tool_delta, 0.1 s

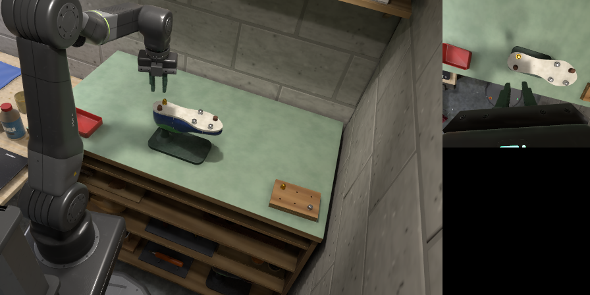R -109 694 931, 2 100 7, 100 -2 2, 24. Base. Camera 962, 9 71 70, 99 -13 0

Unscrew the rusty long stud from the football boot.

R518501521501494505500 B500500500
